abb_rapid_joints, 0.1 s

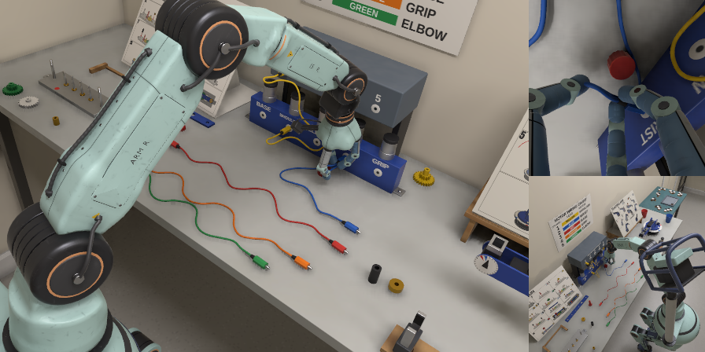R joints 13 25 86 9 44 -19, 583 -120 45, 26 0 -97, 97 1 26, 24, tips 0 -40 147, 10 5 149, -8 4 148. Torso joints 118. Base. Camera -253 -500 729, 63 44 -64, 62 -78 8
MoveAbsJ [13.3,24.8,85.7,9.1,43.5,-19.1], vmax, fine, tool0;
g_MoveTo 23.9;
Set_thumb [0.0,-39.9,146.8];
Set_index [10.2,4.5,148.7];
Set_middle [-7.8,4.2,147.5];
Set_torso [117.8];
Set_base [0.0,0.0,0.0];

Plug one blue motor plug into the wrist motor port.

MoveAbsJ [13.2,26.2,83.4,8.9,44.4,-18.8], vmax, fine, tool0;
g_MoveTo 8.0;
Set_thumb [0.0,-39.7,146.8];
Set_index [-1.8,4.5,143.8];
Set_middle [5.1,3.6,141.4];
